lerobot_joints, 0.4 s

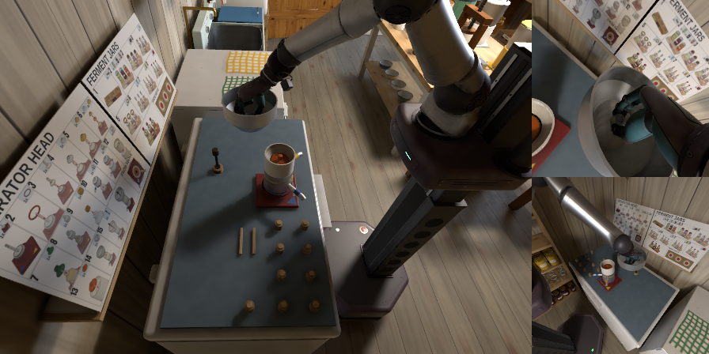R joints -16 51 -50 103 -80 -46 79, 584 -128 247, 2 0 -100, 99 14 2, 15, tips 14 28 124, 24 56 125, 6 60 125, -10 43 56, -22 41 51. Torso joints 883. Base. Camera 562 585 801, -4 -64 -77, -100 1 4
{"j1.pos": -15.6, "j2.pos": 50.5, "j3.pos": -50.3, "j4.pos": 102.8, "j5.pos": -79.7, "j6.pos": -46.4, "j7.pos": 79.1, "grip.pos": 15, "thumb_x.pos": 14.1, "thumb_y.pos": 28.4, "thumb_z.pos": 124.0, "index_x.pos": 24.3, "index_y.pos": 56.1, "index_z.pos": 125.0, "middle_x.pos": 5.8, "middle_y.pos": 59.9, "middle_z.pos": 125.4, "ring_x.pos": -9.9, "ring_y.pos": 43.2, "ring_z.pos": 55.7, "little_x.pos": -21.7, "little_y.pos": 41.5, "little_z.pos": 50.9, "t1.pos": 882.8, "forward.pos": 0.0, "left.pos": 0.0, "turn_left.pos": 0.0}

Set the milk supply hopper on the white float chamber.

{"j1.pos": -27.7, "j2.pos": 41.4, "j3.pos": -50.9, "j4.pos": 119.3, "j5.pos": -75.3, "j6.pos": -45.1, "j7.pos": 66.2, "grip.pos": 0, "thumb_x.pos": 14.9, "thumb_y.pos": 43.7, "thumb_z.pos": 119.9, "index_x.pos": 22.6, "index_y.pos": 49.2, "index_z.pos": 122.5, "middle_x.pos": 5.5, "middle_y.pos": 51.1, "middle_z.pos": 121.6, "ring_x.pos": -10.0, "ring_y.pos": 43.5, "ring_z.pos": 55.5, "little_x.pos": -20.9, "little_y.pos": 40.6, "little_z.pos": 51.7, "t1.pos": 882.4, "forward.pos": -0.1, "left.pos": 0.1, "turn_left.pos": 0.0}
